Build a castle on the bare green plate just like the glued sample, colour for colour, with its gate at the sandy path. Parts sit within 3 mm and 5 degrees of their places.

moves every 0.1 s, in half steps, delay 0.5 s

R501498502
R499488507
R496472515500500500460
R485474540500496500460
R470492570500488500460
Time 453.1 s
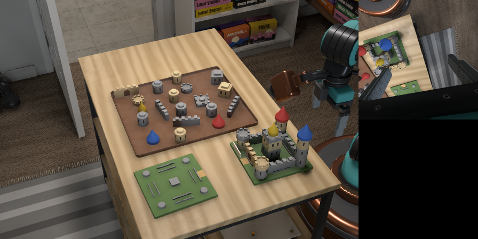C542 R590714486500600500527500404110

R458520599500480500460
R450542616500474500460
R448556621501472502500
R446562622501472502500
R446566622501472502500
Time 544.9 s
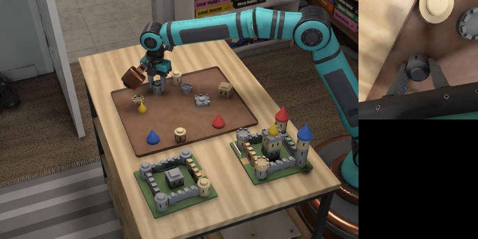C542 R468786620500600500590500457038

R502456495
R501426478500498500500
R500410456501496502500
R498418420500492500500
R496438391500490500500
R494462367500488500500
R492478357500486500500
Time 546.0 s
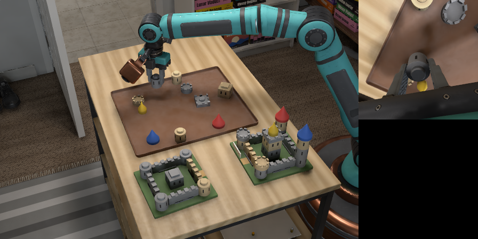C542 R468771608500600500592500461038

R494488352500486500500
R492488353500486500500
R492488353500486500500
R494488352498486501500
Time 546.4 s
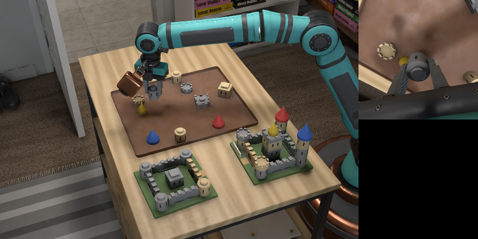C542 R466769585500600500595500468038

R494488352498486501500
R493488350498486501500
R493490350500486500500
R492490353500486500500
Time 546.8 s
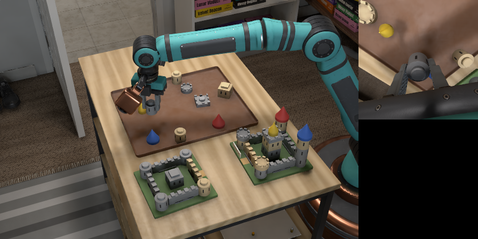C542 R465768562500600501597500475038

R494492356500488500500
R494494363498488501500
R495508384498490501500
R497516414497492499500
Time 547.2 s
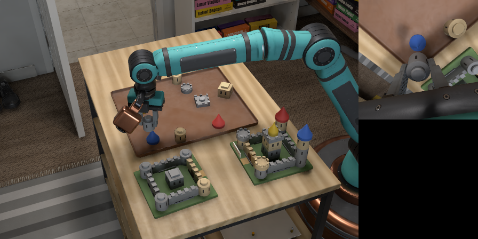C542 R464766539500600500599500483038

R500516450
R500508476
hold
hold
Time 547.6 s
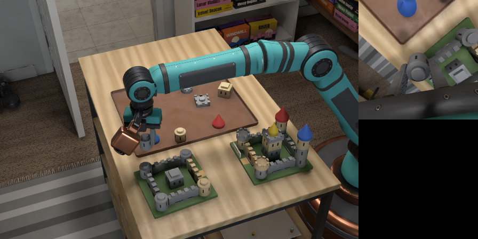C542 R463766517500600501599500490038

hold
hold
hold
R501498502
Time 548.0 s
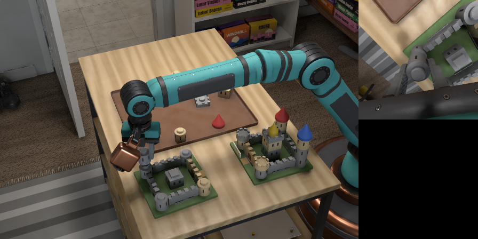C542 R463768508500600500600500492038

R502498504
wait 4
R503512501
R503526501
R503534501
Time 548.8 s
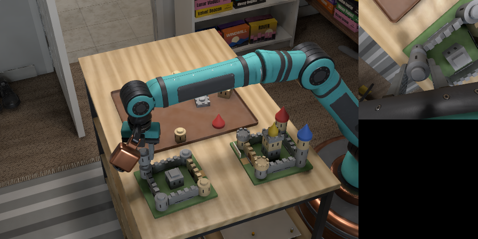C542 R463768509500600500600500492038

R503532501
R503522501501498502500
R503512501501498502514
hold
R501502502500500500500
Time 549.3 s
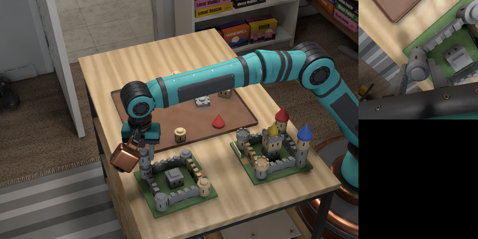C542 R463771509500600500600500492038

hold
R501492502
R502476504
R500454511
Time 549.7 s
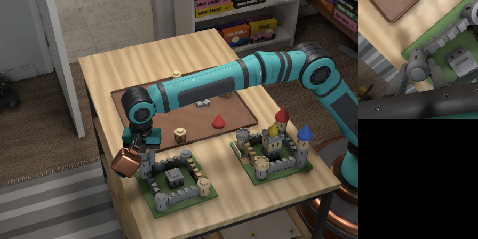C542 R463774509500600500600500493050

R497434538
R495426572500498500510
R490444607500496500500
R488468632500494500500
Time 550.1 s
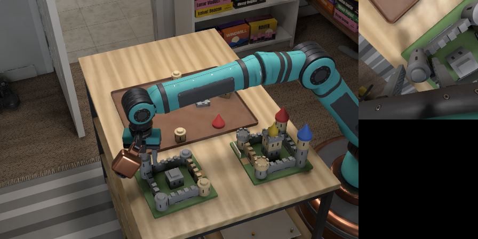C542 R463774509500600500600500493052

R484490647500494500500
R484502653500494500500
R483504656500494500500
R485506655500494500500
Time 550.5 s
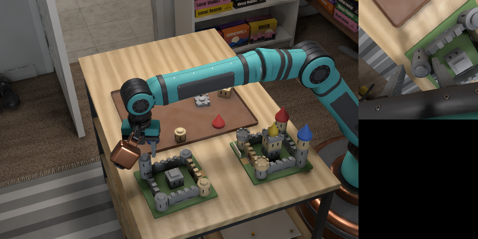C542 R462765515500600500600500493062

R485504655501494502500
R484504653503494501500
R484504653503494501500
R484506653502492499500
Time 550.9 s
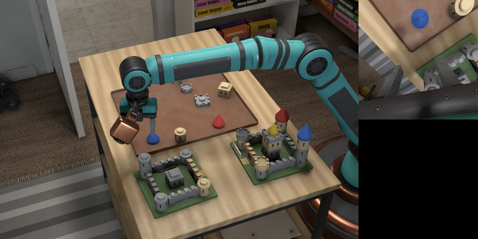C542 R459764537500600500600500497062

R484506653
R484508653500494500500
R484514649500494500500
R485524640502494499500
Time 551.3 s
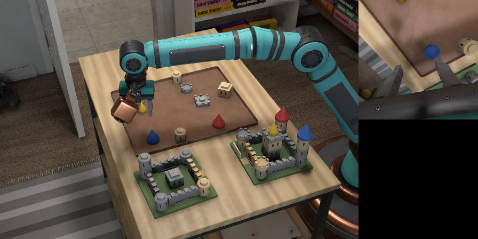C542 R456765561500600499600500500062

R489536610503494501500
R494544575
R498538540
hold
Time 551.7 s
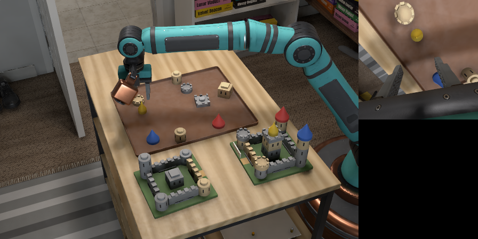C542 R453766585500600499600500503062

hold
hold
hold
hold
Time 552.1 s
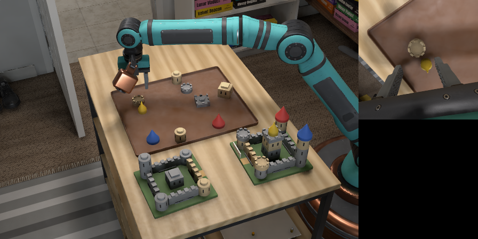C542 R450772602500600500600500507062

hold
R503496497
R502496495
hold
R503496497
hold
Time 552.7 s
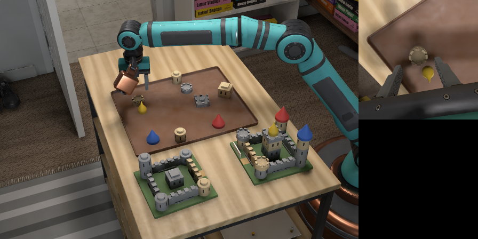C542 R450774604500600500600500507062

hold
R502512499
R502530499
R502556499
R502572499
R503570501
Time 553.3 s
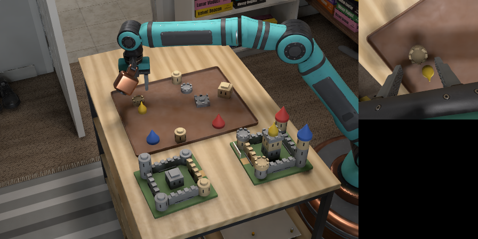C542 R450774603500600500600500507062

R502556499
R502534499
R504516498
hold
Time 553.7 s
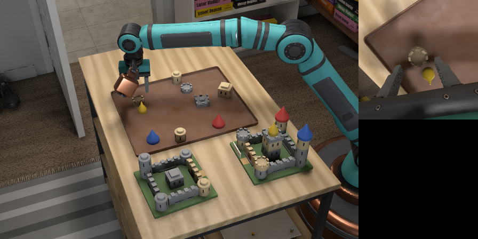C542 R450780603500600500600500507062

R502498499500500500490
hold
R502498499
hold
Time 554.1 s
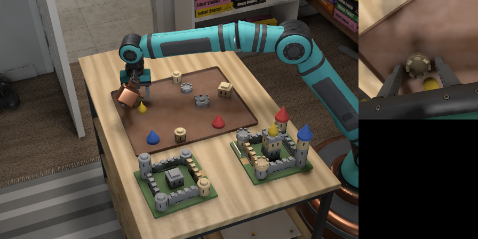C542 R450789603500600500600500507062

R502498499500500500482
hold
hold
hold
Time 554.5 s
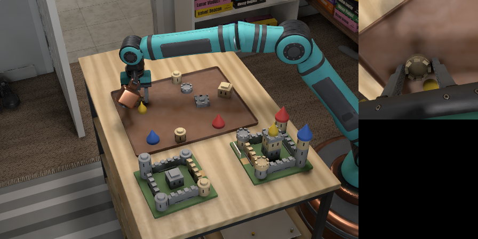C542 R450789603500600500600500507052

hold
hold
R504476498
R505452496
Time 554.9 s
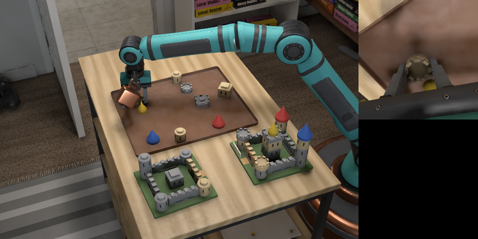C542 R450789603500600500600500507045

R513420481
R524402461500504500500
R540410428500508500500
R554432400500512500500
R567460379500514500500
R573476368500514500500
R576484364500514500500
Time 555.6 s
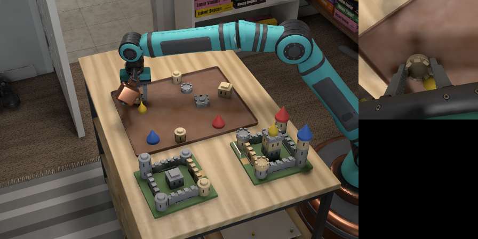C542 R451782602500600500600500507045

R576486364498514501500
R575488362498516501500
R576488364498516501500
R576488364499516498500
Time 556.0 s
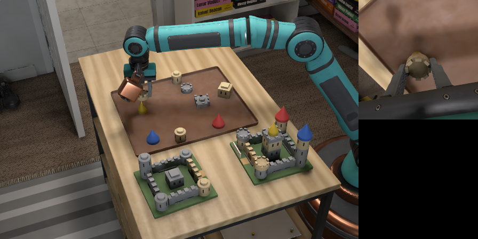C542 R459772588500600500600500500045

R576488364499514498500
R576488364499514498500
R573490363498514501500
R574492365498516501500
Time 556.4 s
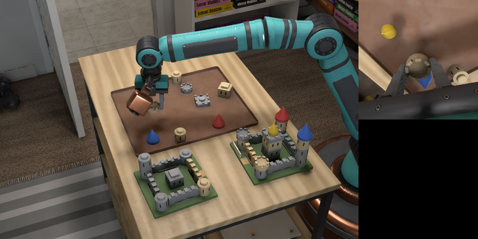C542 R471771567500600500600500492044

R570496371498514501500
R560506393498512501500
R545514419500510500500
R528516450
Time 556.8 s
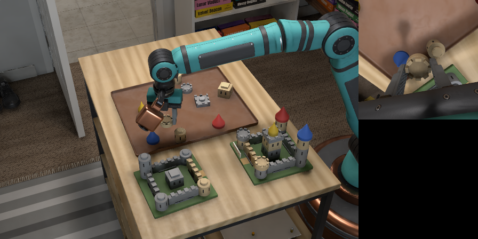C542 R482769546500600501599500484044

R516508476
hold
hold
hold
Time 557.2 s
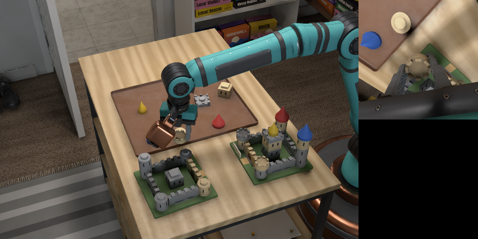C542 R493770527500600500597500477044

hold
hold
hold
R502498504
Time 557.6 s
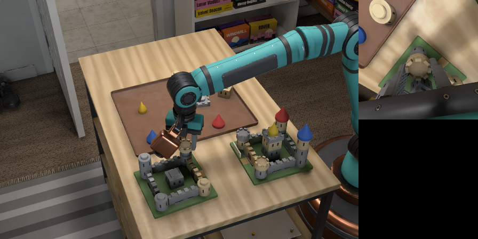C542 R495771522500600501597500475044

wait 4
R500512500498492501500
R500526500498486501500
R500534500498484501500
R500534500500488500500
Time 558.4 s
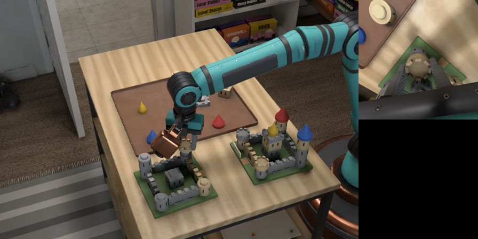C542 R495771522500600501597500475044

R501522502
R501512502500498500514
hold
hold
hold
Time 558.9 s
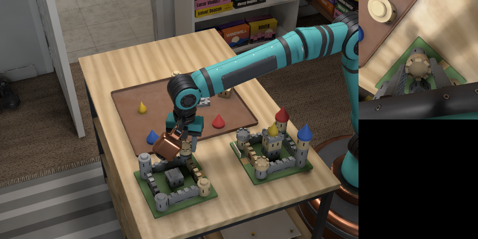C542 R495775522500600500598500481045

R503494501
R503478503
R507458512500500500504
R519438538
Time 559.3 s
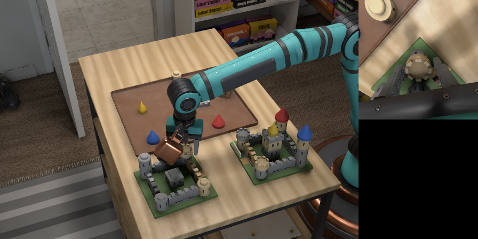C542 R495778522500600500598500482059

R533434571500504500500
R548450604500506500500
R557472626500510500500
R564490636500510500500
